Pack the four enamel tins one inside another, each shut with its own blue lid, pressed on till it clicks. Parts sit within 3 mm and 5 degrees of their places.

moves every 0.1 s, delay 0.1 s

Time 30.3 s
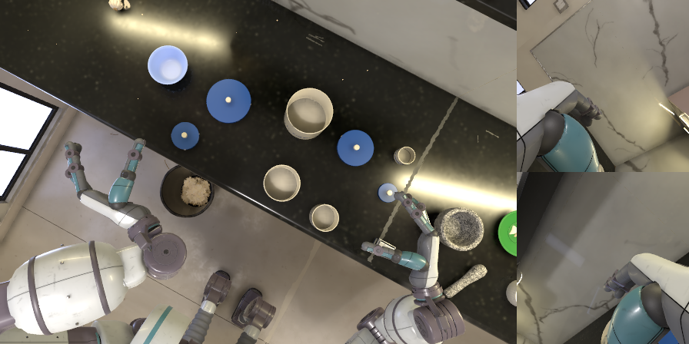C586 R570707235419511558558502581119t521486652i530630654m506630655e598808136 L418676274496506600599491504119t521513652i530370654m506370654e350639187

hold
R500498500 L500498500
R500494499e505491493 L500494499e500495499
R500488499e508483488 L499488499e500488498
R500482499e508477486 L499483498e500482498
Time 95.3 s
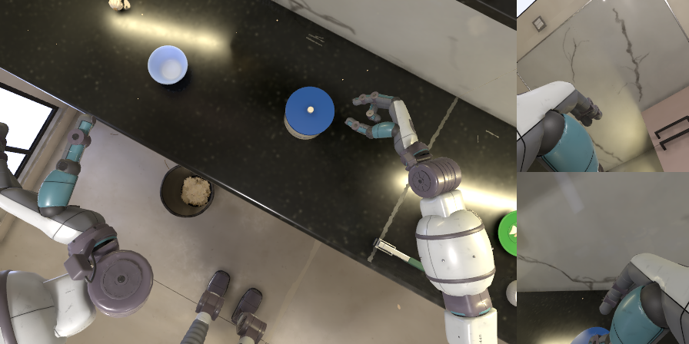C586 R558725304422557527536505593019t521530653i523586655m509555592e612697152 L418622274496506600599490504119t521513652i530370654m506370654e354580181

hold
hold
hold
hold
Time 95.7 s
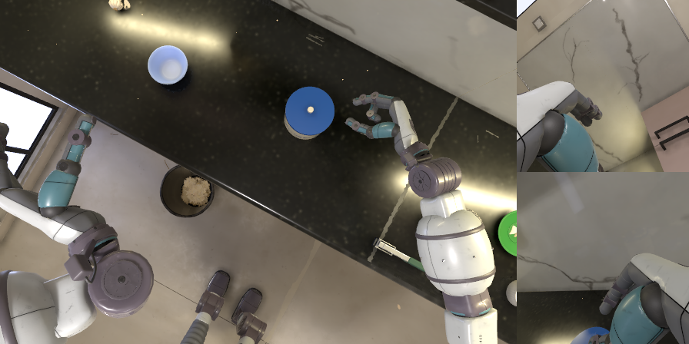C586 R558725304422557527536505593019t521530653i523586655m509555592e612697152 L418622274496506600599490504119t521513652i530370654m506370654e354580181

hold
hold
hold
hold
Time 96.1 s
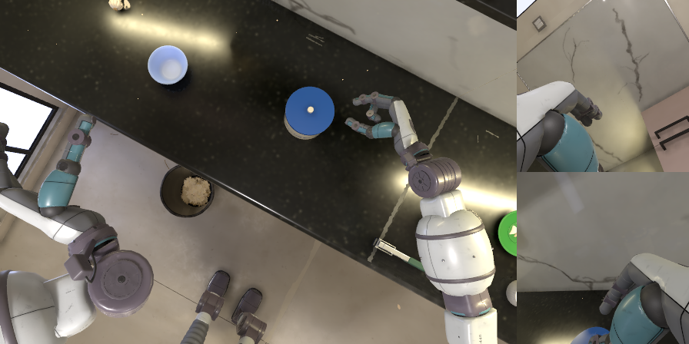C586 R558725304422557527536505593019t521530653i523586655m509555592e612697152 L418622274496506600599490504119t521513652i530370654m506370654e354580181

done
